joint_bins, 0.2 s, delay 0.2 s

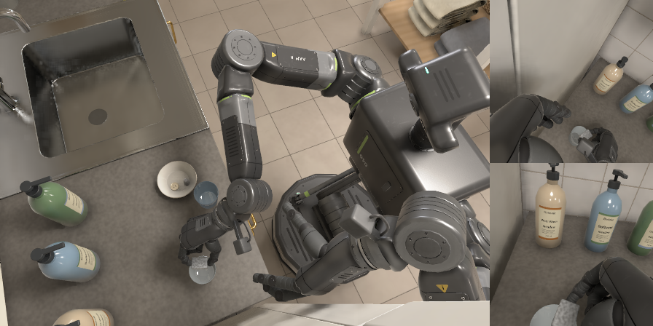R joints 119 18 -104 99 -119 66 -59, 571 41 1001, 22 42 -88, 94 -34 7, 19, tips 16 22 124, 15 69 125, 6 44 66, -10 42 59, -22 41 53. L joints 135 39 -69 104 95 -101 138, 435 100 1270, 34 -68 -65, -65 -67 36, 96, tips 15 12 123, 21 -106 124, 4 -106 125, -13 -107 122, -28 -104 102. Torso joints 216. Camera 517 158 1801, -15 -35 -92, -93 37 1

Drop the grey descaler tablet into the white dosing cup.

126 127 127 128 126 128 130 11 128 128 128 128 128 128 128 128 128 128 128 128 128 128 128 128 128 128 128 128 128 128 255 128 128 128 128 128 128 128 128 128 128 128 128 128 128 128 128
